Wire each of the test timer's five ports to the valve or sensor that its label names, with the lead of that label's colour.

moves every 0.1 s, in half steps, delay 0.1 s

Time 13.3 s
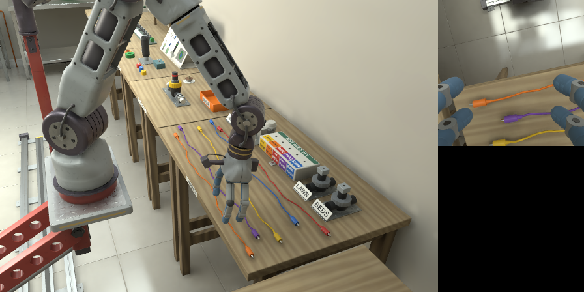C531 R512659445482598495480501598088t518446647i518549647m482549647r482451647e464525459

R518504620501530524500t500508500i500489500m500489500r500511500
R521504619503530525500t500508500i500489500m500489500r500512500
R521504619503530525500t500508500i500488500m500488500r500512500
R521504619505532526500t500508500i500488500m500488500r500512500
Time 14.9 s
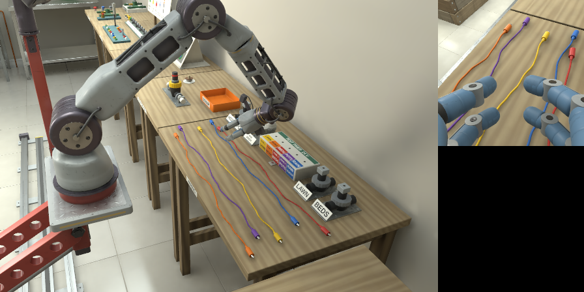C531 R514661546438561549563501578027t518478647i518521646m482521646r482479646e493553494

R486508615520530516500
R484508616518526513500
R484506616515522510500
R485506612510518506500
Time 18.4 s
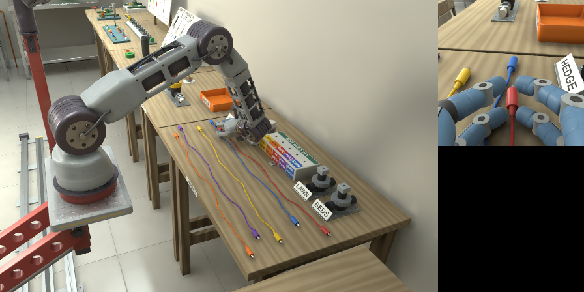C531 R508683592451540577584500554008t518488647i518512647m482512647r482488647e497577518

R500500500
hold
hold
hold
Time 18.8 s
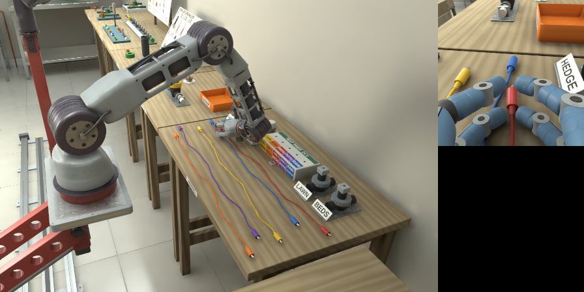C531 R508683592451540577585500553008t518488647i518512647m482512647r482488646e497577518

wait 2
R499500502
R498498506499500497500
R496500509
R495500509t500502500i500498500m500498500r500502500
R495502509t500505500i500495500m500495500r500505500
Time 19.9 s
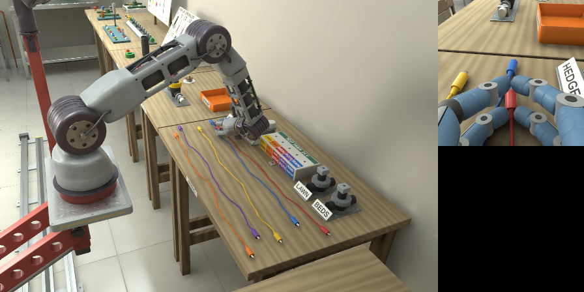C531 R506683595451541577584499553000t518493647i518508647m482510648r482490647e496576520

Rt500509495i500486493m500484493r500515493
Rt500522487i500468479m500466481r500533481
Rt500533476i500455462m500454465r500546465
Rt500535473i500453457m500452459r500549459
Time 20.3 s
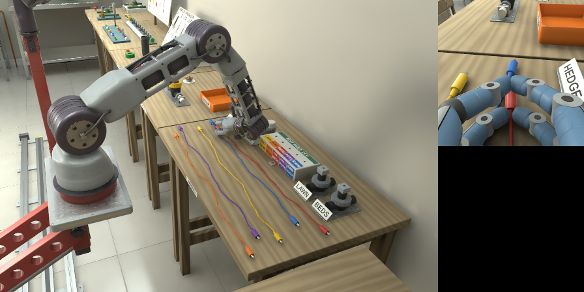C531 R506683595451541577584499553000t518495646i518505647m482508646r482491646e496576520

Rt500534474i500454458
Rm500452458
hold
R500498500
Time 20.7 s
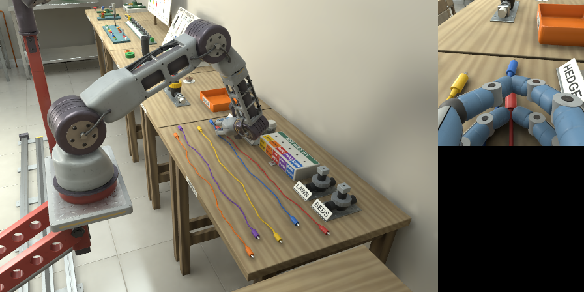C531 R506683595451541577584499553000t518497645i518505646m482508647r482491647e496576520

R503480499499500502500
R508452497497500501500
R517420489491502496500
R527398480485502490500
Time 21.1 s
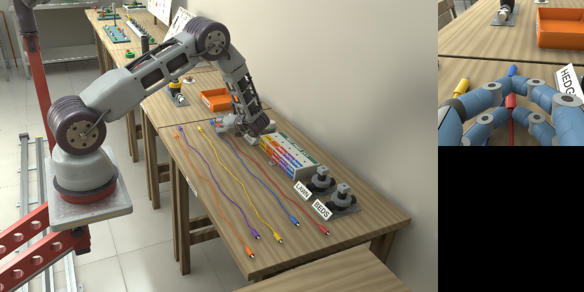C531 R507679595451541577584500553000t518497645i518505646m482508647r482491647e495573519

R533390476470504482500
R533396476459504478500
R537406476454504474500
R546422470452506473500
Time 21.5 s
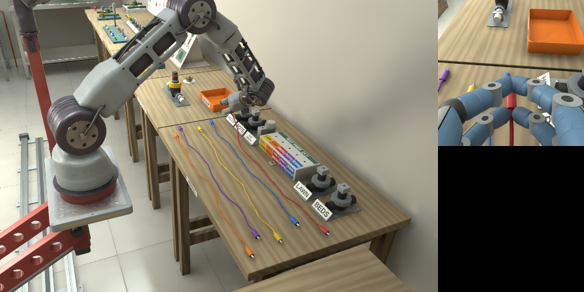C531 R513658590459561568586501551000t518497645i518505646m482508647r482491647e483552512

R555436463451506473500
R561450457450506474500
R570468452450506474500
R573482449450506474500
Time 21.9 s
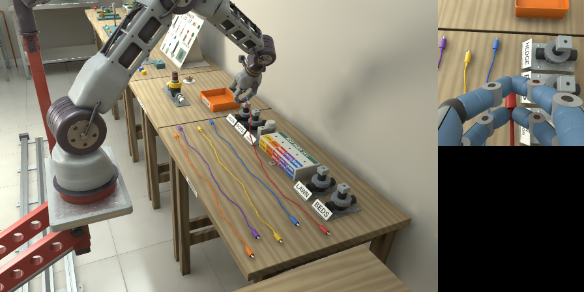C531 R525644582476587543588501547000t518497645i518505646m482508647r482491647e473541509

R576492448449506476500
R578500446447506476500
R578504446447506476500
R577508444447506477500
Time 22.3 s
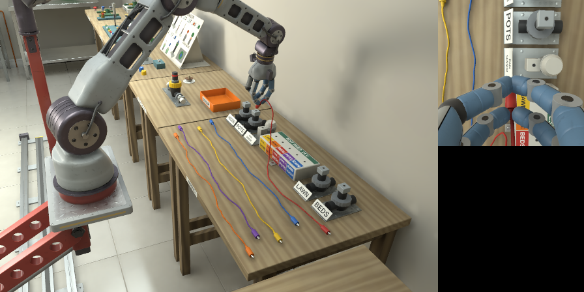C531 R542641570495599510590500543000t518497645i518505646m482508647r482491647e474543512

R579516440448506478500
R580530436450506479500
R570554439461504485500
R557576447473504492500
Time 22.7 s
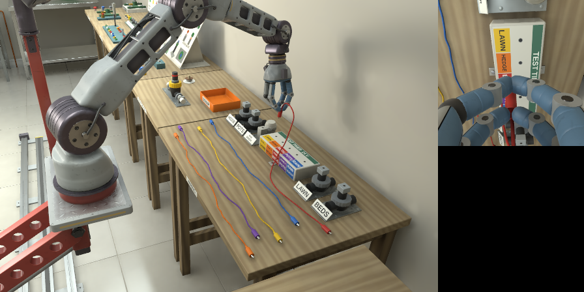C531 R559644556511596474592500539000t518497645i518505646m482508647r482491647e481553518

R534578462487502495500
R515564478494500498500
R504534491
R501516498
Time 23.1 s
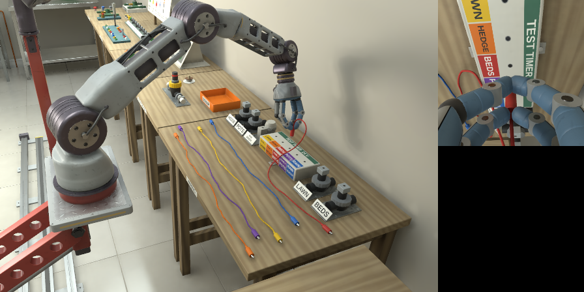C531 R568657548515592463593500537000t518497645i518505646m482508647r482491647e488563520

hold
hold
hold
hold
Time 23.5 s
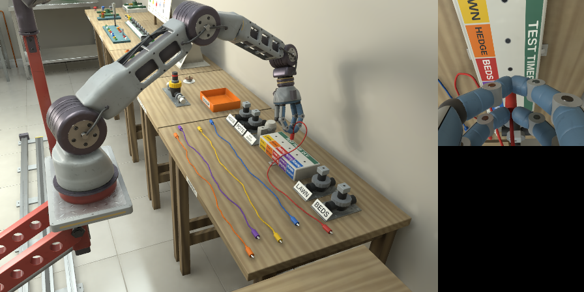C531 R568659547515591462593500537000t518497645i518505646m482508647r482491647e488564521

R499516504
R496532505
R496538505
R497530501
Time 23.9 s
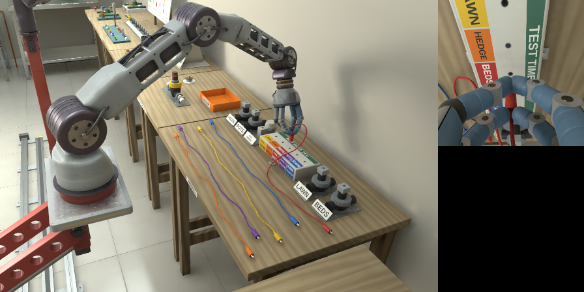C531 R568663548515591462593501537000t518497645i518505646m482508647r482491647e489565521

R500518500
hold
hold
hold
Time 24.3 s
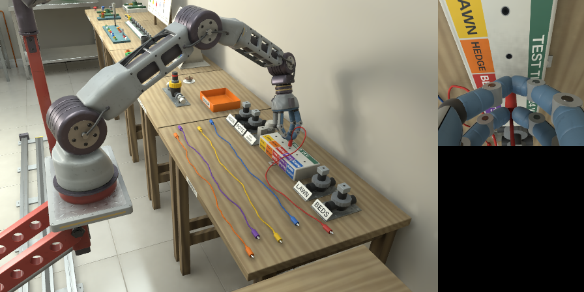C531 R567667548515591462593500538000t518497645i518505646m482508647r482491647e489567522

hold
hold
R500504500
R500508500501500498500
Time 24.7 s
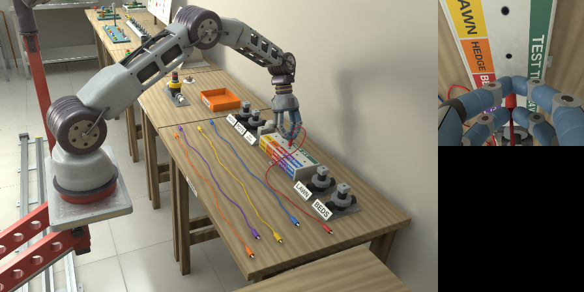C531 R567667548515591462593500538000t518497645i518505646m482508647r482491647e489567522

R500510500
R500508500r500548458
R500510500
R500498500
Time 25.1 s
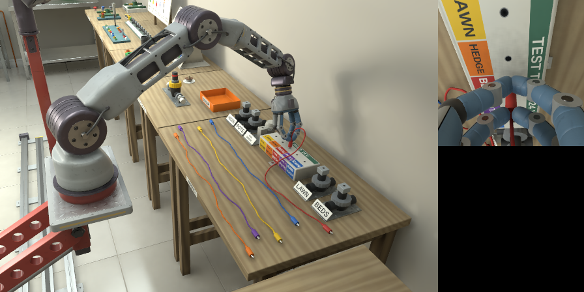C531 R567668548516591463593499538000t518497645i518505646m482508647r482491647e490568522

R500498500
hold
hold
hold
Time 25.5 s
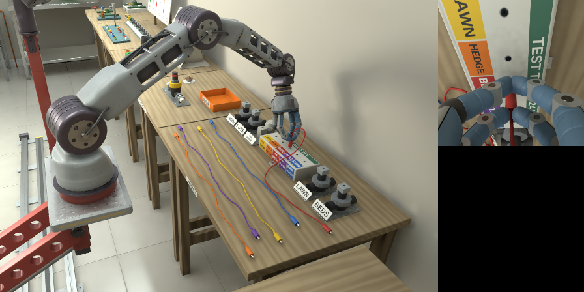C531 R567668548516591463593500537000t518497645i518505646m482508647r482491647e490567522

hold
R499508502
R499514502
R499520502499500502500
R500524500
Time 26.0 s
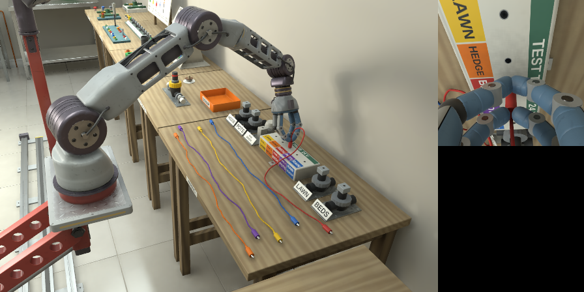C531 R567669548516591462593500537000t518497645i518505646m482508647r482491647e490568523

R500528500
R500526500
hold
hold
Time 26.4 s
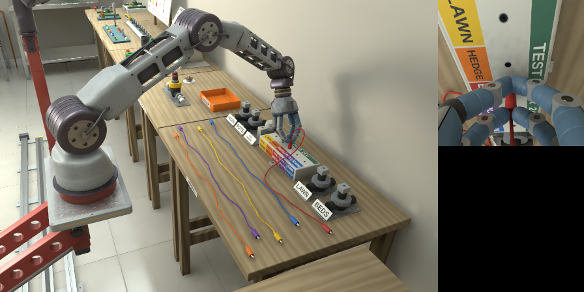C531 R567670549516591461593500537000t518497645i518505646m482508647r482491647e490570523

R501518498
R501512498
R501508498
R501504498
hold
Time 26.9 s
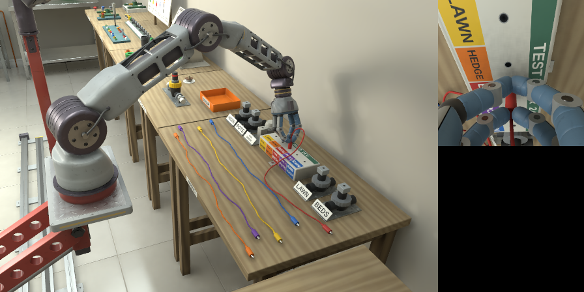C531 R567670549515591461593500537000t518497645i518505646m482508647r482491647e490569523

hold
R500502500t500529478i500457463m500455463r500545463
Rt500514490i500474482m500472482r500528482
R500500500t500495499i500500497m500497497r500503497
R499496502t500495501i500503500m500501500r500501500
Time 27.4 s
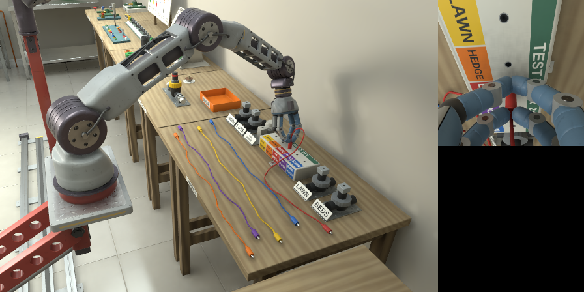C531 R567670549515591462593500537000t518496645i518505646m482508647r482491647e490569523

R496476505t500494502i500507501m500504500r500496500
R491446512501498498500t500492502i500509502m500508501r500493501
R478416519504492500500t500491501i500510501m500510500r500490500
R465402519507482503500t500499500i500502500m500501500r500499500
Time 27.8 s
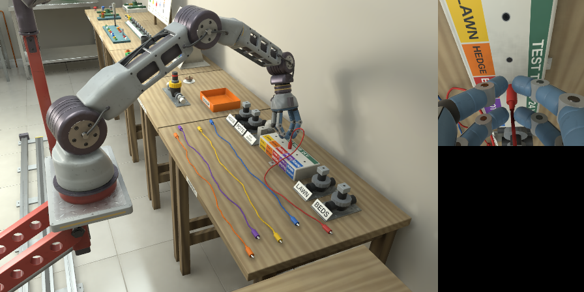C531 R566665550516591462593500538006t518489647i518511646m482512647r482488647e488566523

R469410492512468507500t500499500i500502500m500501500r500499500
R481432461515456510500t500496500i500504500m500503500r500497500
R493458440517448513500t500492500i500507500m500507500r500493500
R500478438518446515500t500494500m500506500
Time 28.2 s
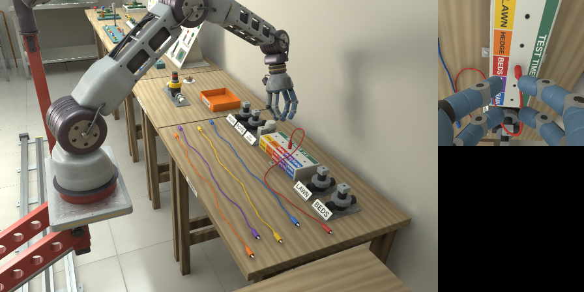C531 R561646547519595476579500561018t518483647i518517647m482517647r482483647e478545511

R504490439515448516500i500504500
R507494443515448516500
R509498443513446518500
R511498442510446519500
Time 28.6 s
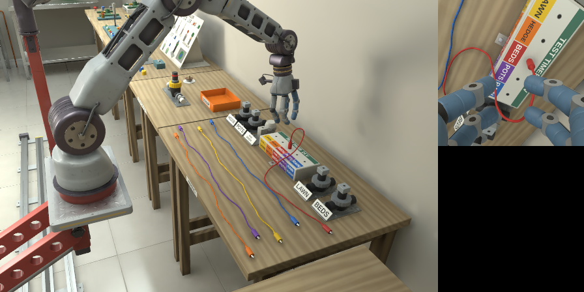C531 R561644537514599492555499584027t518478647i518521647m482522647r482478647e477540502

R511498442507446522500
R511498442505446521500
R513498445504446523500
R513498445502446522500
